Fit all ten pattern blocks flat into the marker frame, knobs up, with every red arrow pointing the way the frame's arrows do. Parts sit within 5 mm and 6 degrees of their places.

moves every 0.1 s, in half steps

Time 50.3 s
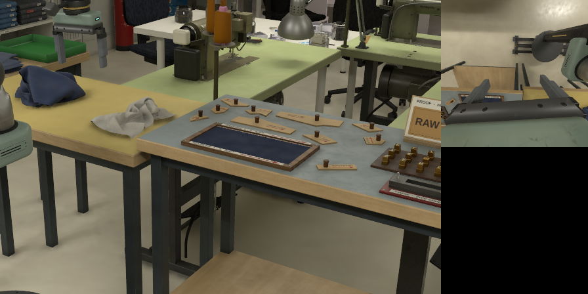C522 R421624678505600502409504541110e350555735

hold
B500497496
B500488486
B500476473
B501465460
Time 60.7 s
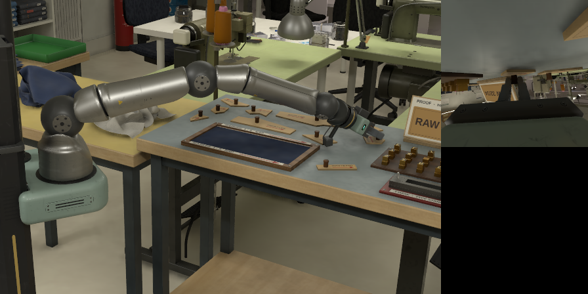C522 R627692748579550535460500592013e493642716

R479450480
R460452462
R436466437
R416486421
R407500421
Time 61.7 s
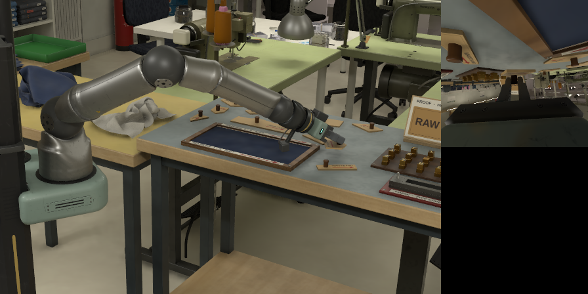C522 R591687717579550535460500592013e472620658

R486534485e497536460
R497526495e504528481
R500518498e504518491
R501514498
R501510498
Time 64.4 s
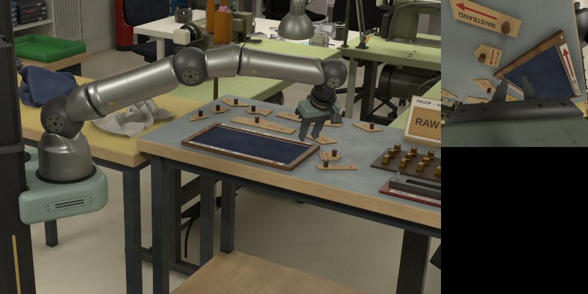C522 R567684715481592535413501450030e488627692

R491504490477408479500
R512504491479408474500
R534504494482408469500
R549502497488408468500
R560502500496408466500
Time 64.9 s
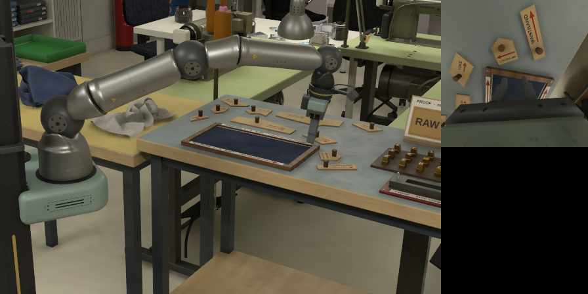C522 R572685713491600502483501401030e488626701

R564502501502408465500
R557502505508410465500e497492468
R548504505513410468500e495496452
R536504504518410471500e496502441
R524506505523412474500
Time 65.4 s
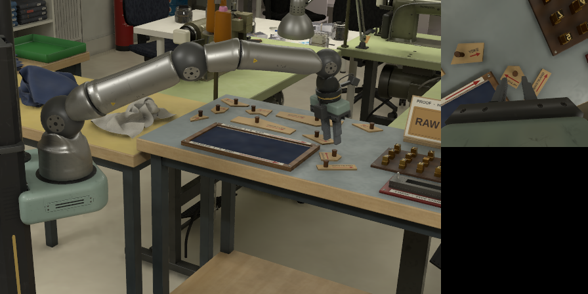C522 R586686714516598512558501418030e487625692

R513508501524422480500
R504508499519438485500
R500506502513462493500
R500504502507482496500
R500504500
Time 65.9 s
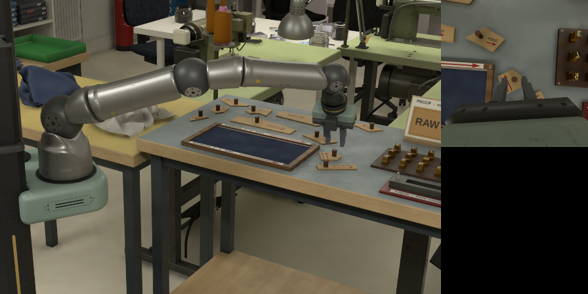C522 R588688715515591538593500463030e489633684

R500500498
R500500502500500500500
hold
R500504500
R500514502
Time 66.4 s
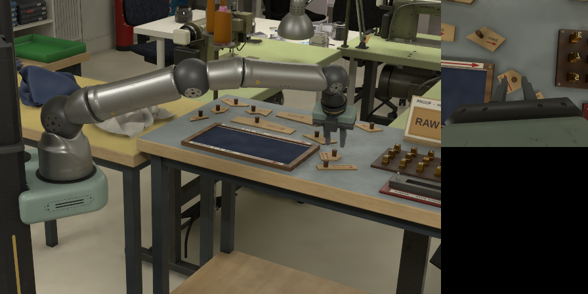C522 R588688714515591538593500463030e489633684

R499526504500500502500
R499532506
R501528506500498500494
R503518503
R500510502
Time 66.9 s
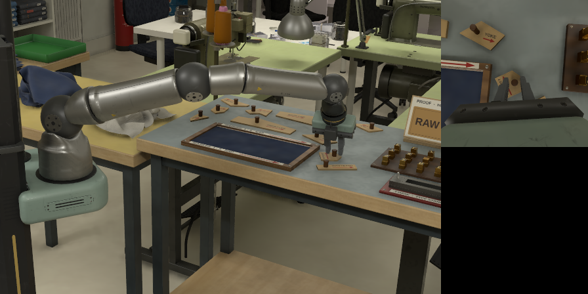C522 R588695716514591538593500464024e490636684

R500504500
hold
hold
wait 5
R499500502
hold
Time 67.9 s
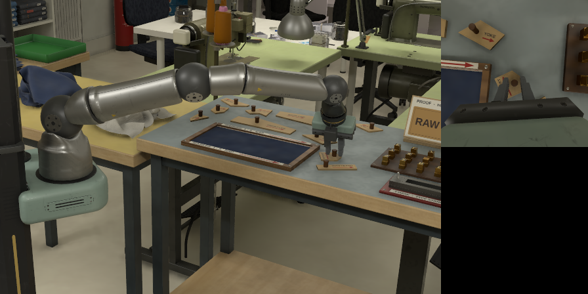C522 R588695716515591538593500464024e490635683

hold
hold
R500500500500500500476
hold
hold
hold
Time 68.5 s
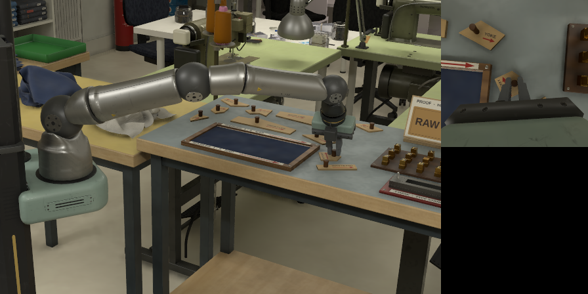C522 R588695716515591538593500464013e490635683

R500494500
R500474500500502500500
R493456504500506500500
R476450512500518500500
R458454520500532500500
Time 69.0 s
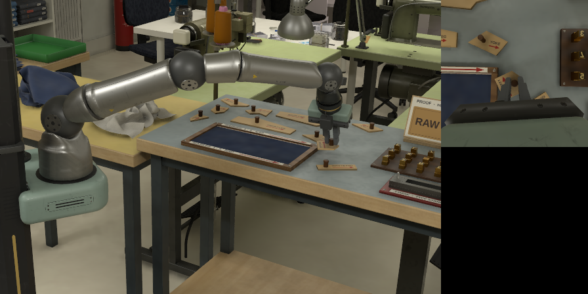C522 R585686718519591537589500455014e486628683

R439470531500544500500
R427486538500552502500
R416496543500562502500
R404500547500570502500
R397502551499574502500
